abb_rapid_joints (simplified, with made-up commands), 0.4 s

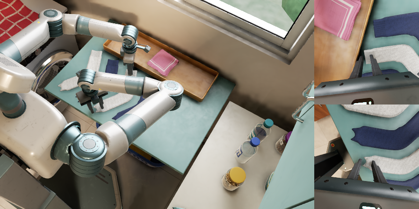R joints 71 14 -98 129 -113 93 -125, 359 1 874, 1 -2 -100, 87 -49 2, 39. L joints 74 12 -87 80 76 -87 5, 631 -12 877, -2 -2 -100, -90 -44 3, 26. Torso joints 762. Base. Camera -98 -544 2205, 42 21 -88, 53 -85 5
T_ROB_R: MoveAbsJ [71.0,14.0,-98.0,128.8,-112.8,93.3,-125.1], v10, fine, tool0;
T_ROB_R: g_MoveTo 39.0;
T_ROB_L: MoveAbsJ [74.5,11.6,-87.3,80.3,76.5,-86.7,4.5], v10, fine, tool0;
T_ROB_L: g_MoveTo 26.0;
Set_torso [761.6];
Set_base [0.0,0.0,0.0];

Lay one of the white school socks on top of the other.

T_ROB_R: MoveAbsJ [70.9,15.2,-98.2,127.5,-112.9,92.2,-127.4], v20, fine, tool0;
T_ROB_R: g_MoveTo 20.8;
T_ROB_L: MoveAbsJ [73.8,11.2,-87.5,80.3,75.9,-86.3,4.9], v20, fine, tool0;
T_ROB_L: g_MoveTo 14.6;
Set_base [-0.2,0.0,0.0];
